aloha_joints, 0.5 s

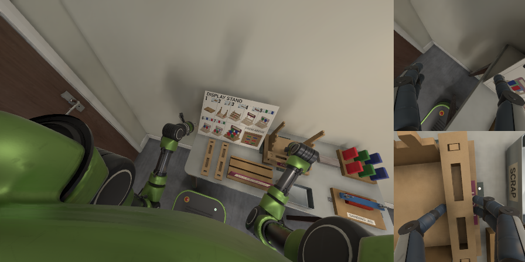R joints 21 1 109 2 -69 153, 503 -422 54, -2 -27 -96, -100 1 2, 48, tips 0 -32 145, 12 33 147, -12 33 147. L joints -1 -14 129 17 -66 113, 501 228 111, 47 33 -82, 57 -82 0, 126, tips 0 75 145, 12 -74 147, -12 -74 147. Torso joints 617. Base. Camera 98 20 808, 49 16 -86, 30 -95 0
[-0.025, -0.240, 2.243, 0.288, -1.157, 1.979, 1.00, 0.000, 0.075, 0.145, 0.012, -0.074, 0.147, -0.012, -0.074, 0.147, 0.373, 0.026, 1.904, 0.028, -1.203, 2.677, 0.38, 0.000, -0.032, 0.145, 0.012, 0.033, 0.147, -0.012, 0.033, 0.147, 0.617, 0.000, 0.000, 0.000]

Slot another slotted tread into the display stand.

[-0.025, -0.241, 2.244, 0.289, -1.157, 1.979, 1.00, 0.000, 0.075, 0.145, 0.012, -0.074, 0.147, -0.012, -0.074, 0.147, 0.359, 0.032, 1.949, 0.017, -1.253, 2.692, 0.44, 0.000, -0.037, 0.146, 0.012, 0.036, 0.147, -0.012, 0.037, 0.147, 0.618, 0.000, 0.000, 0.001]
